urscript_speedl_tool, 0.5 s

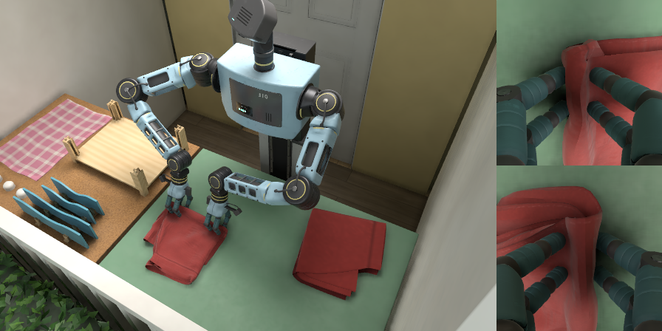R -341 1261 933, -16 95 -26, 48 30 82, 23, tips 18 -20 131, 19 20 131, -19 20 131, -19 -19 131. L -188 1261 845, -16 95 -26, -48 -31 -82, 16, tips 19 16 130, 19 -16 131, -19 -16 131, -19 16 130. Base. Camera 1282, -4 74 67, 100 6 0

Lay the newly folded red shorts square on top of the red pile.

speedl(in_tool([0.000, -0.008, 0.006, 0.18, 0.01, 0.00]), a=5) # right
rq_move(255) # right
set_thumb([0.000, 0.041, -0.021]) # right
set_index([0.000, -0.056, -0.031]) # right
set_middle([0.000, -0.056, -0.033]) # right
set_ring([0.000, 0.058, -0.032]) # right
speedl(in_tool([0.002, 0.003, 0.002, -0.15, 0.01, 0.00]), a=5) # left
rq_move(255) # left
set_thumb([0.000, -0.043, -0.019]) # left
set_index([0.000, 0.059, -0.035]) # left
set_middle([0.000, 0.061, -0.036]) # left
set_ring([0.000, -0.061, -0.035]) # left
set_base([0.000, 0.000, 0.000])
